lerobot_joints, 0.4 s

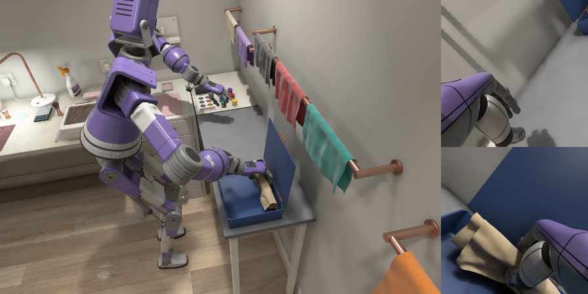R joints 77 62 -103 107 -17 -49 102, 489 -272 784, 32 -10 -94, 95 7 31, 5, tips 15 36 123, 20 55 124, 4 57 125, -13 62 121. L joints 43 80 -63 125 -4 -29 69, 406 261 842, 26 0 -97, -88 42 -24, 23, tips 15 -28 124, 21 -66 125, 4 -66 125, -13 -67 122. Torso joints 459. Base. Camera 232 -1137 1757, 8 75 -65, 99 -16 -6
{"right_j1.pos": 76.7, "right_j2.pos": 61.7, "right_j3.pos": -103.4, "right_j4.pos": 106.8, "right_j5.pos": -17.4, "right_j6.pos": -49.5, "right_j7.pos": 101.8, "right_grip.pos": 5, "right_thumb_x.pos": 15.2, "right_thumb_y.pos": 36.4, "right_thumb_z.pos": 123.1, "right_index_x.pos": 20.5, "right_index_y.pos": 55.4, "right_index_z.pos": 124.3, "right_middle_x.pos": 4.4, "right_middle_y.pos": 57.3, "right_middle_z.pos": 124.6, "right_ring_x.pos": -12.5, "right_ring_y.pos": 62.2, "right_ring_z.pos": 121.3, "left_j1.pos": 42.7, "left_j2.pos": 80.3, "left_j3.pos": -63.2, "left_j4.pos": 124.8, "left_j5.pos": -3.9, "left_j6.pos": -28.5, "left_j7.pos": 68.5, "left_grip.pos": 24, "left_thumb_x.pos": 14.7, "left_thumb_y.pos": -27.7, "left_thumb_z.pos": 124.0, "left_index_x.pos": 21.2, "left_index_y.pos": -66.0, "left_index_z.pos": 125.5, "left_middle_x.pos": 3.6, "left_middle_y.pos": -66.3, "left_middle_z.pos": 125.2, "left_ring_x.pos": -12.6, "left_ring_y.pos": -67.0, "left_ring_z.pos": 121.7, "t1.pos": 458.6, "forward.pos": 0.0, "left.pos": 0.0, "turn_left.pos": 0.0}

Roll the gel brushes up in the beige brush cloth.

{"right_j1.pos": 74.2, "right_j2.pos": 61.0, "right_j3.pos": -103.1, "right_j4.pos": 105.4, "right_j5.pos": -20.4, "right_j6.pos": -49.7, "right_j7.pos": 104.0, "right_grip.pos": 0, "right_thumb_x.pos": 15.4, "right_thumb_y.pos": 40.2, "right_thumb_z.pos": 122.1, "right_index_x.pos": 20.2, "right_index_y.pos": 53.9, "right_index_z.pos": 124.0, "right_middle_x.pos": 4.4, "right_middle_y.pos": 56.9, "right_middle_z.pos": 124.8, "right_ring_x.pos": -12.5, "right_ring_y.pos": 62.5, "right_ring_z.pos": 122.0, "left_j1.pos": 42.6, "left_j2.pos": 80.3, "left_j3.pos": -63.2, "left_j4.pos": 124.8, "left_j5.pos": -4.0, "left_j6.pos": -28.5, "left_j7.pos": 68.6, "left_grip.pos": 25, "left_thumb_x.pos": 14.3, "left_thumb_y.pos": -26.9, "left_thumb_z.pos": 123.9, "left_index_x.pos": 21.2, "left_index_y.pos": -66.0, "left_index_z.pos": 125.5, "left_middle_x.pos": 3.7, "left_middle_y.pos": -66.4, "left_middle_z.pos": 125.1, "left_ring_x.pos": -12.5, "left_ring_y.pos": -67.1, "left_ring_z.pos": 121.7, "t1.pos": 458.6, "forward.pos": 0.0, "left.pos": -0.1, "turn_left.pos": 0.0}
